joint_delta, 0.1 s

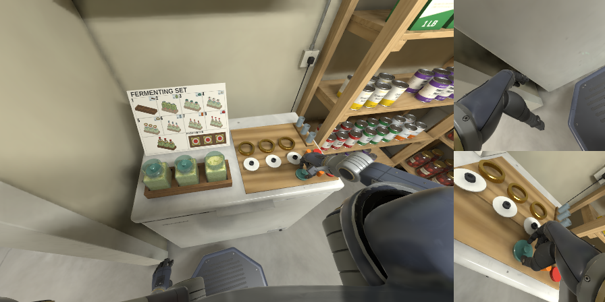R joints 104 85 -121 108 55 -28 28, 367 -432 889, 0 0 -100, 100 -9 0, 19, tips 15 24 124, 15 71 125, 6 43 74, -10 40 66, -21 39 59. L joints 87 -21 6 51 57 -49 -139, 171 236 521, 0 0 -100, -100 1 0, 96, tips 15 12 123, 21 -106 124, 4 -106 125, -13 -107 122, -28 -104 102. Torso joints 628. Base. Head -14 52. Camera 104 -21 1483, 60 -15 -78, -25 -97 0

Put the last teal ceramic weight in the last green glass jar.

R500495498496495501500500t500500499i500500500m500500500r500500499l499500500 B500500500 E500500
